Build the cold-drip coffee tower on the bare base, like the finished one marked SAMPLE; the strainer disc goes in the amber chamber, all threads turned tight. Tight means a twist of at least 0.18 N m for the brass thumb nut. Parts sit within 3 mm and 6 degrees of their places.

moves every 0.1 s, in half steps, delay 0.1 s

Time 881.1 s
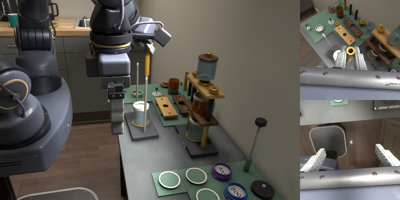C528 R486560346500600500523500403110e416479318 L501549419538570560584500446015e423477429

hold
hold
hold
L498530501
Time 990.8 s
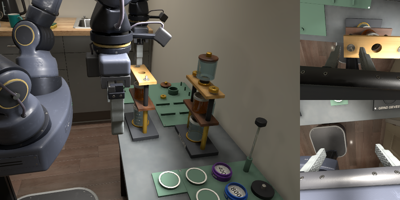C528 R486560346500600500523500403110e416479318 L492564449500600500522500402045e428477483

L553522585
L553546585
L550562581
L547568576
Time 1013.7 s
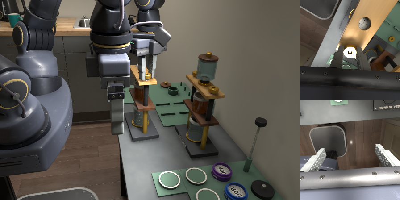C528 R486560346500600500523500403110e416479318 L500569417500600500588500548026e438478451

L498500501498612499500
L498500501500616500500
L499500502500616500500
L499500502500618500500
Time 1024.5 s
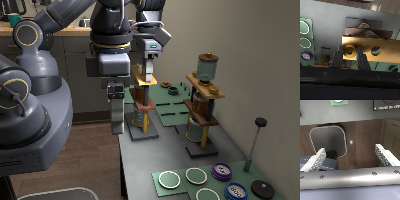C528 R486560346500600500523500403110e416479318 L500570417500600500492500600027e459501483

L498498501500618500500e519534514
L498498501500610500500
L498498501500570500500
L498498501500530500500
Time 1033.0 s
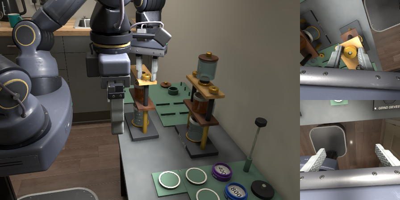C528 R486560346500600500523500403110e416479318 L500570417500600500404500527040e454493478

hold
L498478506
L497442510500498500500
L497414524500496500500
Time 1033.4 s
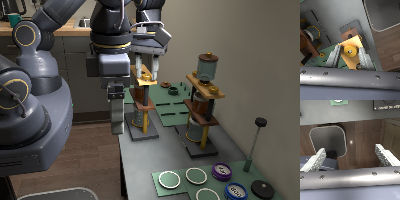C528 R486560346500600500523500403110e416479318 L500563418500600500403500526040e452491478

L497408549500492500500
L502432575500486500506
L510472596500480500500
L522518600500476500500
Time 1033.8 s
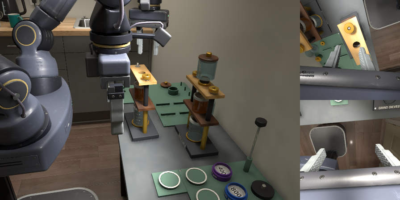C528 R485560346500600500523500403110e416479318 L501552431501600500402501517040e444486484

L532550592500474500500e501518540
L543570576500474500500
L551582564500474500500
L557588549500476500500
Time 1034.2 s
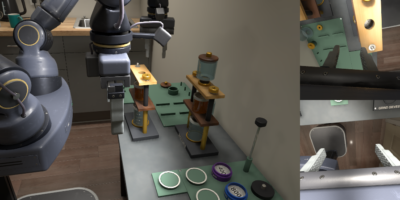C528 R486560346500600500523500403110e416479318 L512567449500600500400500497046e446491491

L559590535500478500500
L562592524500478500500
L567592514501478498500
L570590503501480498500
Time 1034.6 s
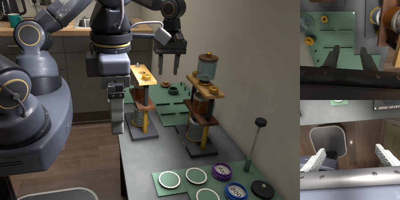C528 R486560346500600500523500403110e416479318 L523584453499600499401499483046e458502490

L572588495501482498500
L572586487501484498500
L574586479501484498500
L565576477501486498500
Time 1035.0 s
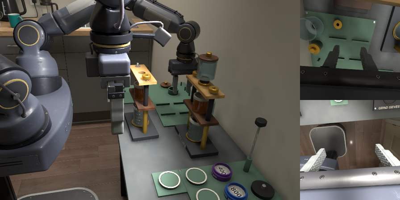C528 R486560346500600500523500403110e416479318 L538602451500600500404500471046e471519482

L552564477501488498500
L534544483
L515520490
hold
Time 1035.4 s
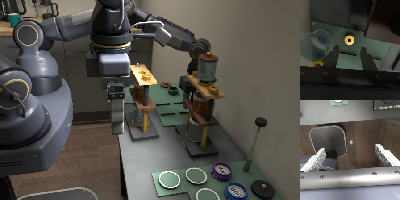C528 R486560346500600500523500403110e416479318 L546612448500600500406500466046e476530474

L499498502
hold
hold
L498524499
L498550499
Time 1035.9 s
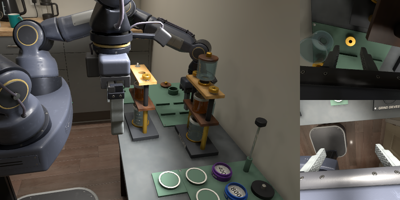C528 R486560346500600500523500403110e416479318 L547614448500600500406500466046e477530474

L498564501e511544499
L499554502e508540500
L498530499
hold
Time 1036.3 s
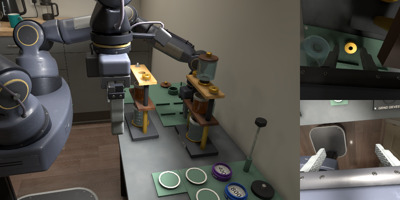C528 R486560346500600500523500403110e416479318 L547625448500600500406500466046e478537474

hold
L498498501500500500476
hold
hold
hold
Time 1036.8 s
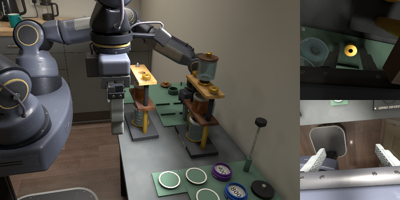C528 R486560346500600500523500403110e416479318 L547625447500600500406500466039e478538474

hold
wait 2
L498498501500498500494
hold
L498498499500500500500
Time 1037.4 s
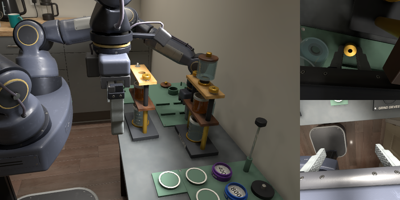C528 R486560346500600500523500403110e416479318 L547625448500600500406500465027e478538473

hold
L498494499
L498472501
L497444503
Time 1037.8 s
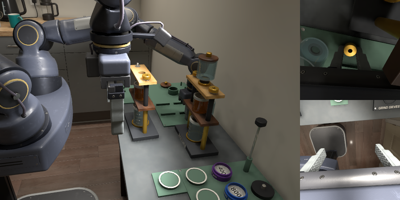C528 R486560346500600500523500403110e416479318 L547624447500600500406500466026e478536474

L492428506500494500500
L482422514500488500500
L469418522500478500500
L454410531498468499500
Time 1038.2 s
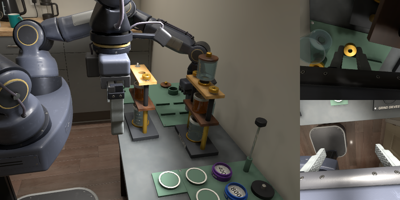C528 R486560346500600500523500403110e416479318 L545610449500600500408500461026e474524477

L446416531500462500500
L444424530499458502500
L444434524499458502500e454438531
L445438520499458502500e453444528
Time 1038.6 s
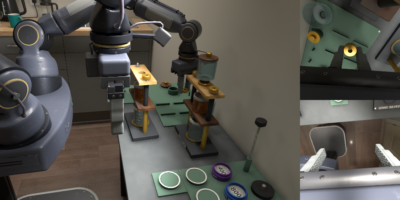C528 R486560346500600500523500403110e416479318 L534594455500600500422500437026e464509485

L444440513500458500500
L445444510500460500500
L445448505500460500500
L445448503500458500500
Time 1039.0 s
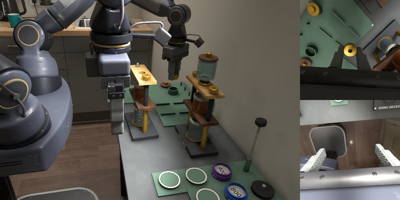C528 R486560346500600500523500403110e416479318 L523582457501600500443501418026e454497488

L446450499499460502500
L445450495499460502500
L444454491500460500500
L446456487500460500500
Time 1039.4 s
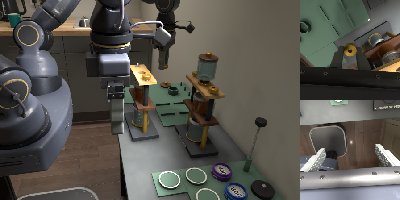C528 R486560346500600500523500403110e416479318 L511571457500600500473500404026e443487488

L445458482500460500500
L446458479500458500500
L445460474500458500500
L446464470499460502500
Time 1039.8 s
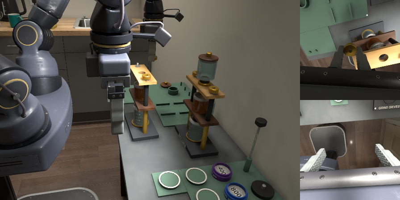C528 R486560346500600500523500403110e416479318 L502564453501600500499500400026e433480486

L454476471499466502500
L463490475500474500500
L479496486498486499500
L491498495
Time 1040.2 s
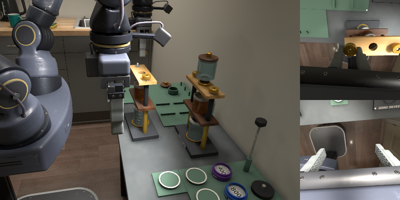C528 R486560346500600500523500403110e416479318 L493560448500600501521501402026e428477484

hold
L498500499500500500500
hold
hold
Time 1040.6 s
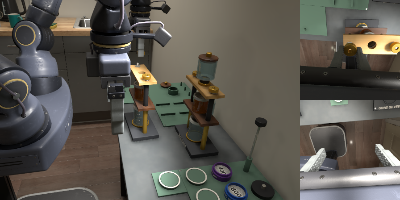C528 R486560346500600500523500403110e416479318 L493560447500600500522500402026e428477484

L488514499
L478530498
L480532498
L492526500
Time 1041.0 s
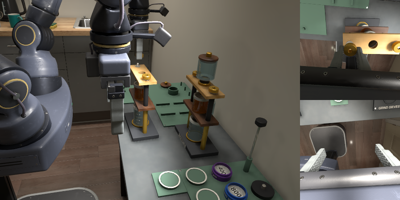C528 R486560346500600500523500403110e416479318 L490564447500600500521500402026e428477484

L498524499
L498522499
L498512501
L498504499
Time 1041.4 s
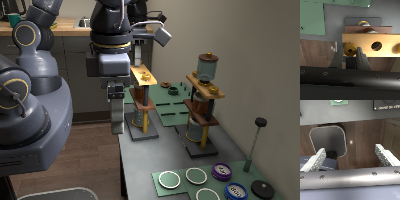C528 R486560346500600500523500403110e416479318 L490569447500600500522500402027e429478484

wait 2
L498502499500500500492
hold
L498502499500508500500
L498502499500524500500
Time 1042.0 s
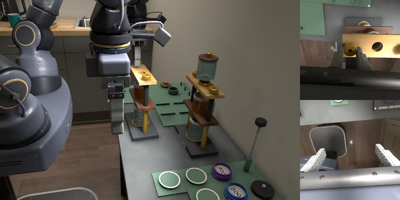C528 R486560346500600500523500403110e416479318 L490569447500600500520500402026e429478484

L498502501500538500500
L498502501500542500500
L499502502500542500500
L499502502500542500500
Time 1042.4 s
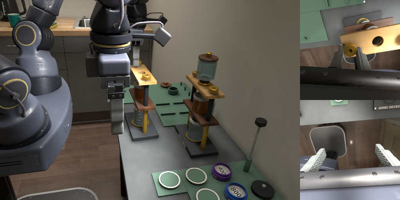C528 R486560346500600500523500403110e416479318 L490569447500600500493500400026e430478486

L499502502500544500500e506508514
L499502502500544500500
L499502502500542500500
L499502502500542500500
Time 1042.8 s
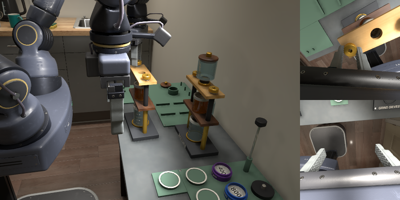C528 R486560346500600500523500403110e416479318 L490569448500600500461500408026e431480488

L499502502500542500500
L499502502500544500500
L499502502500544500500
L499502502500542500500
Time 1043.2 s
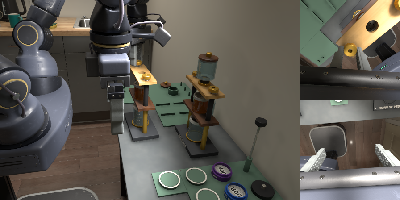C528 R486560346500600500523500403110e416479318 L490569448500600500439500421026e431481489

L499502502500542500500
L499502502500542500500
L499502502500544500500
L501502502500544500500
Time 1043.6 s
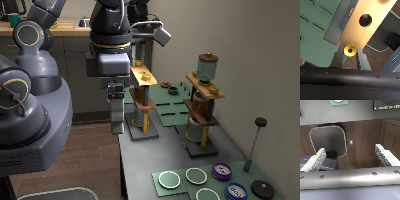C528 R486560346500600500523500403110e416479318 L491569448500600500418500442026e432482491

L501502502500542500500
L501502502500542500500
L501502502500542500500
L501502502500542500500
